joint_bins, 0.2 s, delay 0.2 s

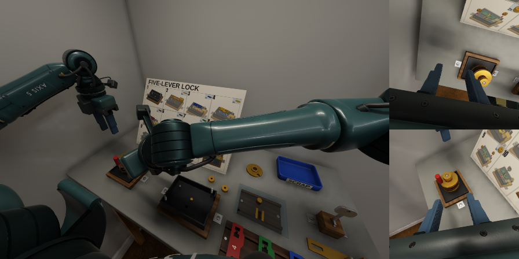R joints 107 -11 -92 105 -117 49 -119, 277 275 134, 21 72 -66, 96 -29 -1, 45. L joints 130 90 -107 108 -83 112 -161, 335 469 144, 0 1 -100, 0 -100 -1, 44. Torso joints 314. Base. Head 24 34. Camera 110 36 400, 75 34 -56, 41 -91 0

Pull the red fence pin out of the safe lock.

124 124 126 121 126 119 122 105 128 128 128 128 128 128 128 101 128 128 128 128 128 128
